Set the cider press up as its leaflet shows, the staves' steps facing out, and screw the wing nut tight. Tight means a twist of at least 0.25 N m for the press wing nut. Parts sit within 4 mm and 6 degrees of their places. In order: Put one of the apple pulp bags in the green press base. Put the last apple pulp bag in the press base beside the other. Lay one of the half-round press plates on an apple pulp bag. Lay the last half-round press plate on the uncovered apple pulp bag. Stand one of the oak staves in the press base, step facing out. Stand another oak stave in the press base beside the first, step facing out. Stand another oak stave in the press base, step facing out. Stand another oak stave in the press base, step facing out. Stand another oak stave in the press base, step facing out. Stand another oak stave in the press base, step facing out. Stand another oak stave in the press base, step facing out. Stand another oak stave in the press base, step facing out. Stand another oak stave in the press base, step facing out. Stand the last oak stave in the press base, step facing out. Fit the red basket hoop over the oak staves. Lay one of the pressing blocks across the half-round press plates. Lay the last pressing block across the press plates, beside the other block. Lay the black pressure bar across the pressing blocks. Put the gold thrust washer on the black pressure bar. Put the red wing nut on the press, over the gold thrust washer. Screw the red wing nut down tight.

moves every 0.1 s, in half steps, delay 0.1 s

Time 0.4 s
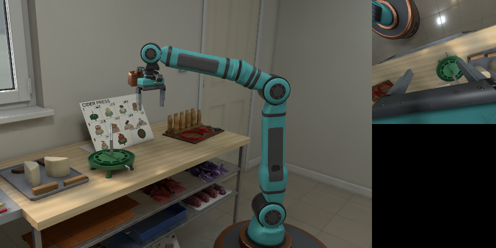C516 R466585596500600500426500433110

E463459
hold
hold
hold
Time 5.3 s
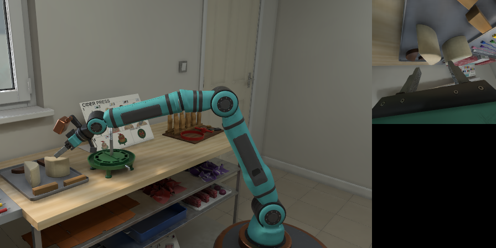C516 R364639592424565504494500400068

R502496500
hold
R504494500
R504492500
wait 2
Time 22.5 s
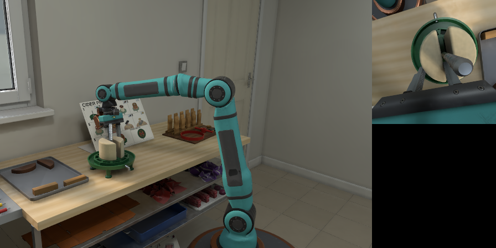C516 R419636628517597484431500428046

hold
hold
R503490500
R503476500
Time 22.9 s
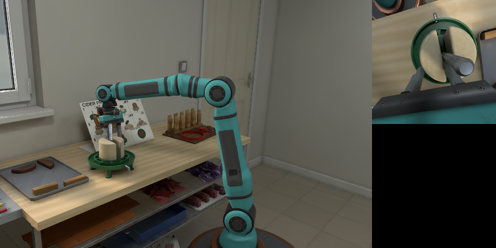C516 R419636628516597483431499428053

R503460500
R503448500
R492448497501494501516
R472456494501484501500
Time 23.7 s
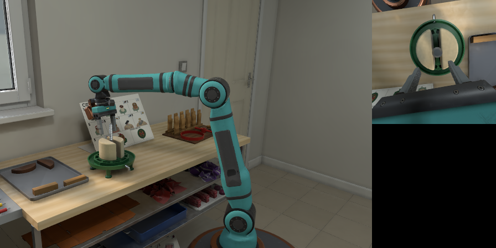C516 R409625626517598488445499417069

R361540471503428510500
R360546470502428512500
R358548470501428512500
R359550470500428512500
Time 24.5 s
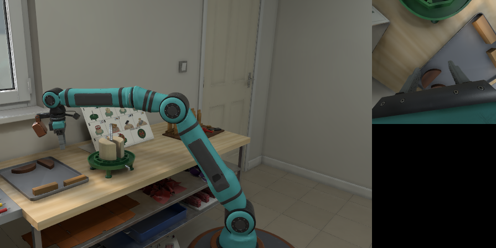C516 R357641616508600502532500405069

R369554469495434511500
R383552473495440509500
R412544480495454506500
R442536486496468504500
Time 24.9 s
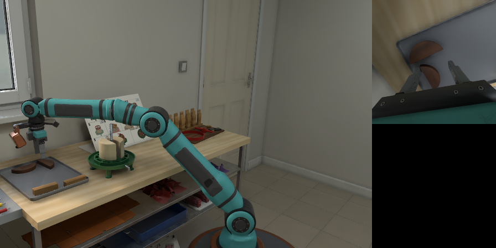C516 R333652610502600501568500427069

R469522493497482503500
R489508496
hold
hold
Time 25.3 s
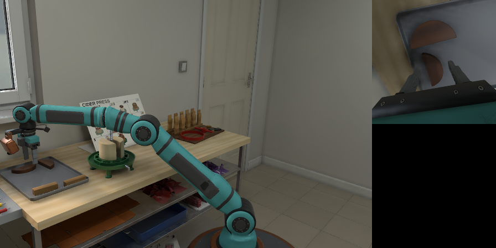C516 R324657608500600500579499438069

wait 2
R500506500
R498516501501502502500
R498528501
R501532502
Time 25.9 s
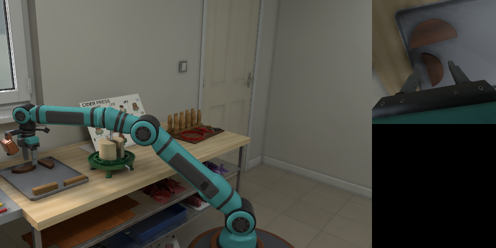C516 R324659608500600500579500438069

R503530500
R503524500
R503514500
R503504500500500500460
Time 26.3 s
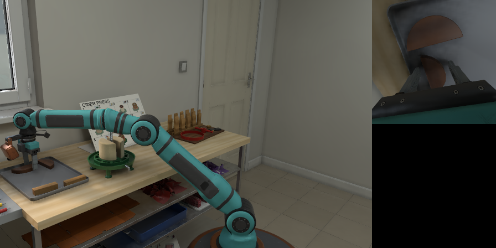C516 R324665608500600500578500438069

R503496500500500500460
R502494499500500500460
R502496499500500500460
R503494500500500500490
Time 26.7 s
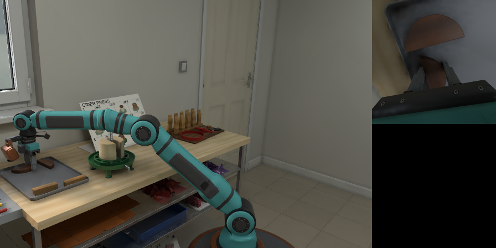C516 R324666608500600500578500438045

R503480500500500500490
R507460499500502500490
R520434497498510501500
R540414496500520500500
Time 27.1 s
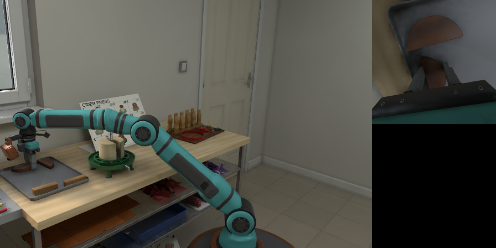C516 R324663608500600500578500437045

R573402494500538500500
R601404493500554500500
R623412489500566500500
R632422489500572500500
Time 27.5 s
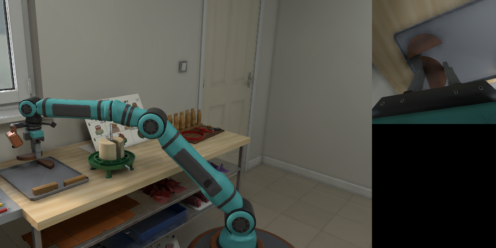C516 R335648607500600500563500422045

R636434488500574500500
R639440488500576500500
R642442488500576500500
R644444488500578500500
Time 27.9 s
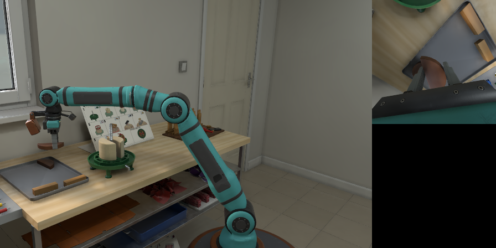C516 R359636605500600500521500402045

R645448491500578500500
R646454492500576500500
R646460498500574500500
R643470504499572498500
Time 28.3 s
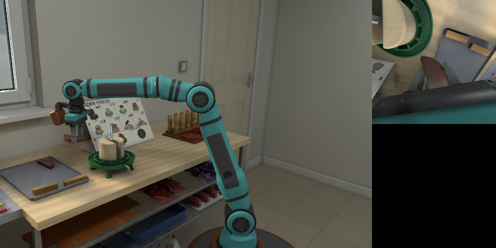C516 R385627603499600500472500404045

R628484510501560497500
R608500516501546497500
R577512519502528499500
R549516519500516500500
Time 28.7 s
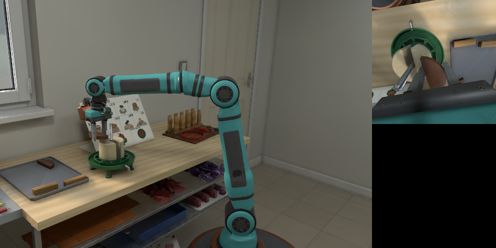C516 R409624605500600500437500422045

R525510513
hold
R504498502
hold
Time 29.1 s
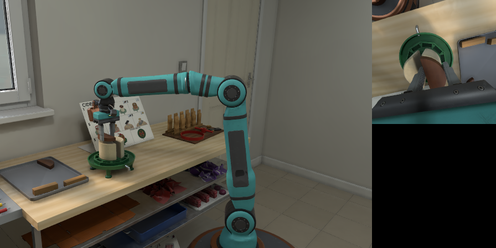C516 R415626607500600500431500427045

hold
R506504503
R507510507
R505512506
R503512503501498501500
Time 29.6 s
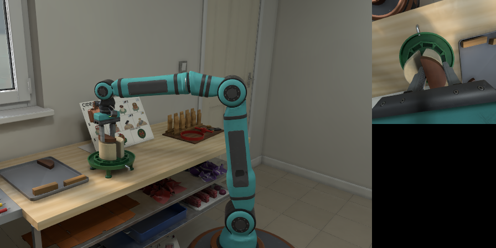C516 R415628608500600500432500427045

R503506500
hold
hold
hold
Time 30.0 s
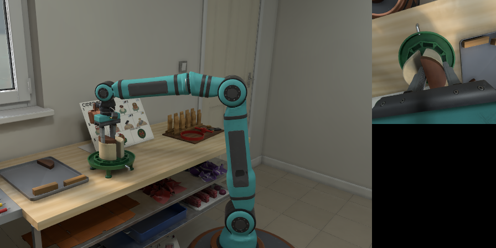C516 R415629608499600501432500426045

R503498500500500500510
R503498500500500500508
hold
hold
R503494500
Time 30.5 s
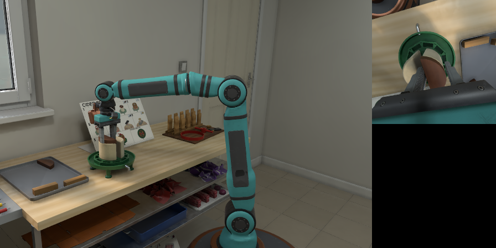C516 R415629608500600501432500427053

R503484500
R503470500
R501456499
R501448499500500500505
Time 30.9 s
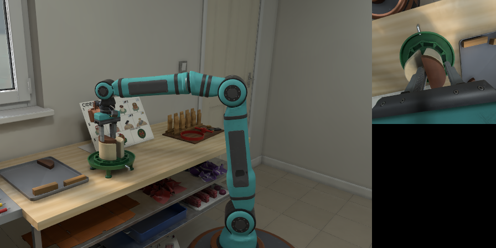C516 R415626608500600501432500427053

R503446500
R501446501
R501448501
R497446500
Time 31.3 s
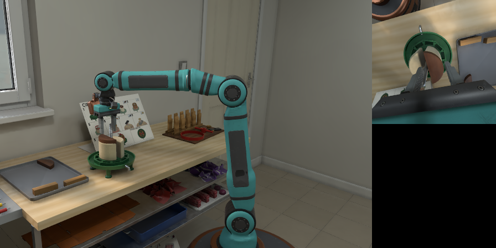C516 R415617608500600501432500427053

R494436500501500501500
R487426501
R469422504503498503500
R450432508503498503500
